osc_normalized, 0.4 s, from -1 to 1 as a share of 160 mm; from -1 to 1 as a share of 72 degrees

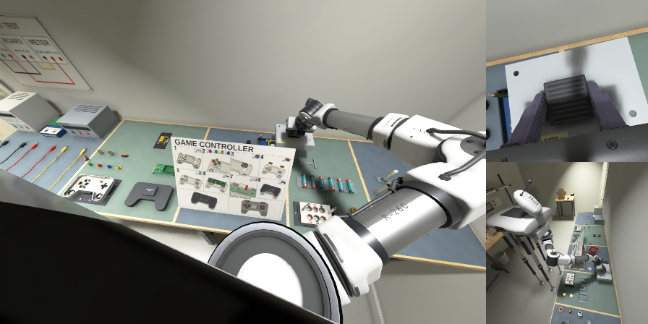R 851 -1 137, 52 14 -85, 25 -97 -1, 51. Base. Head 21 54. Camera 239 25 658, 56 21 -80, 35 -94 0

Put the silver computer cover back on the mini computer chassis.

[-0.146, 0.402, -0.080, -0.002, -0.001, 0.008, 0.27, 0.000, 0.000, 0.000, 0.000, 0.000]
